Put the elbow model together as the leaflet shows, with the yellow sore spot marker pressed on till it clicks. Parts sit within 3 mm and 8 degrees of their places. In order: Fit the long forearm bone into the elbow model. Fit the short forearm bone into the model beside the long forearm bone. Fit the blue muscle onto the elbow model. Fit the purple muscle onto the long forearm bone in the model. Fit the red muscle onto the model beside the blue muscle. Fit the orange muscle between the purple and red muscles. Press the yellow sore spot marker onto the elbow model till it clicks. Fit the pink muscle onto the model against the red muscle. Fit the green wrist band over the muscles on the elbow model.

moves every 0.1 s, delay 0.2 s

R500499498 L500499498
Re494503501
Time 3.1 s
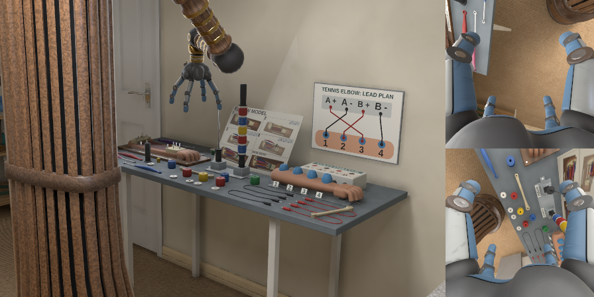C514 R475601847496600507595506469195t500390679i609500679m500609679r391500679e508545742 L335610865510599505535501406196t500610679i610500679m500390679r390500679e298561764

R500499499e485510499
Re479514498
Re477514498
Re478512498
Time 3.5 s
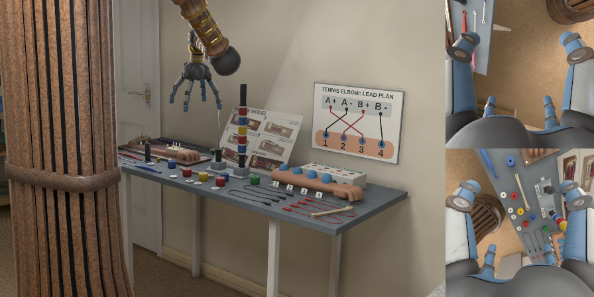C514 R475601847496600507595506469195t500390679i609500679m500609679r391500679e503549742 L335610865510599505535501406196t500610679i610500679m500390679r390500679e298561764

Re478510499
Re479509500
Re479509500
Re480508500
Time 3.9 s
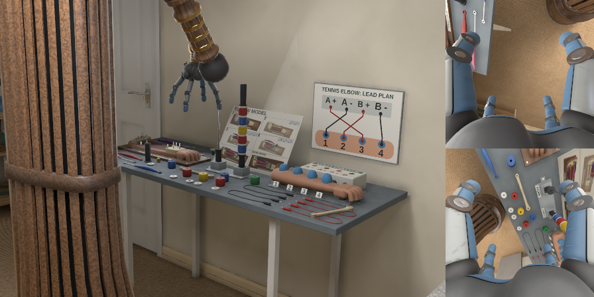C514 R475601847496600507595506469195t500390679i609500679m500609679r391500679e493554741 L335610865510599505535501406196t500610679i610500679m500390679r390500679e298561764

Re481506501
Re481505501
Re481505501
Re482504502
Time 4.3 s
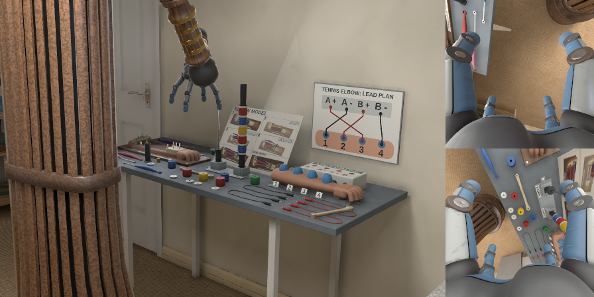C514 R475601847496600507595506469195t500390679i609500679m500609679r391500679e486557740 L335610865510599505535501406196t500610679i610500679m500390679r390500679e298561764

R501499498
hold
hold
R500500496501499500500
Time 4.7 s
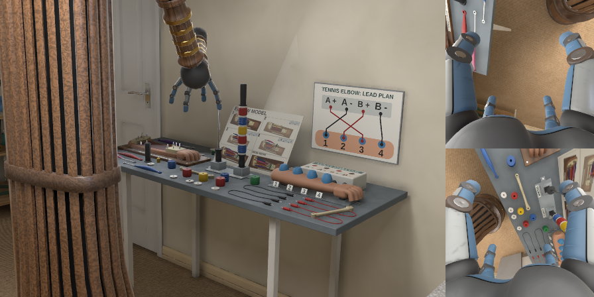C514 R475601847496600507595506469195t500390679i609500679m500609679r391500679e480559740 L335610865510599505535501406196t500610679i610500679m500390679r390500679e298561764

R497504483504492498500t500506500i494500500m500494500r506500500
R495508468507484495500t500512500i489500500m500489500r511500500
R494510460509479493500t500511500i489500500m500489500r511500500
R494510458510477492500t500508500i489500500m500489500r511500500
